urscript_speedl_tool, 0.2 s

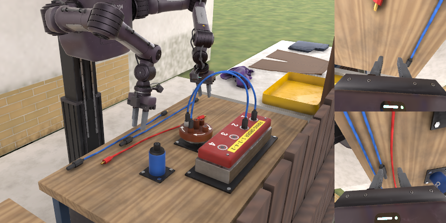R -107 600 1184, -13 97 -21, 76 -5 -65, 36. L 184 600 1516, 18 97 17, -87 7 49, 36. Base. Camera 1534, 0 42 91, 100 -1 0

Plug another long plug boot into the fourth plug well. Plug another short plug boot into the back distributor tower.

speedl(in_tool([-0.052, -0.056, 0.034, 0.04, -0.42, -0.20]), a=5) # right
rq_move(171) # right
speedl(in_tool([-0.077, 0.140, 0.037, -0.05, -0.64, 0.19]), a=5) # left
rq_move(171) # left
set_base([0.000, 0.000, 0.00])
